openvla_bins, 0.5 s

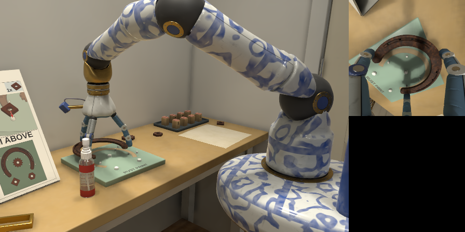R -210 83 940, -3 96 26, 19 -25 95, 142, tips 0 -82 146, 71 41 146, -72 41 146. Base. Camera 383, 3 -97 -26

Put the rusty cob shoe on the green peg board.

140 134 130 128 129 127 239 128 128 128 128 128 128 128 128 128 128 128 128
